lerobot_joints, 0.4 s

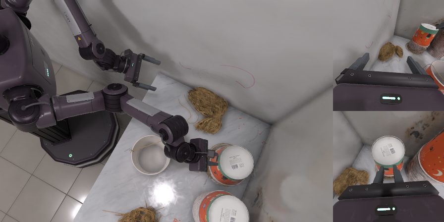R joints 74 -3 52 73 75 -53 70, 649 -544 254, 64 -25 -72, -36 -93 0, 25. L joints 136 -12 -130 108 -34 -37 5, 540 -147 244, 82 -41 -41, -43 -90 3, 110. Torso joints 650. Camera 439 -616 1262, 9 29 -95, 95 -30 0
{"right_j1.pos": 73.7, "right_j2.pos": -2.9, "right_j3.pos": 52.2, "right_j4.pos": 73.3, "right_j5.pos": 75.2, "right_j6.pos": -53.0, "right_j7.pos": 70.4, "right_grip.pos": 23, "left_j1.pos": 135.5, "left_j2.pos": -11.8, "left_j3.pos": -129.6, "left_j4.pos": 108.0, "left_j5.pos": -34.4, "left_j6.pos": -36.7, "left_j7.pos": 5.1, "left_grip.pos": 100, "t1.pos": 650.4}

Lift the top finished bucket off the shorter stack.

{"right_j1.pos": 69.5, "right_j2.pos": 3.4, "right_j3.pos": 56.1, "right_j4.pos": 71.8, "right_j5.pos": 80.9, "right_j6.pos": -64.5, "right_j7.pos": 51.5, "right_grip.pos": 23, "left_j1.pos": 135.5, "left_j2.pos": -11.7, "left_j3.pos": -129.6, "left_j4.pos": 108.1, "left_j5.pos": -34.3, "left_j6.pos": -36.7, "left_j7.pos": 5.1, "left_grip.pos": 100, "t1.pos": 650.3}
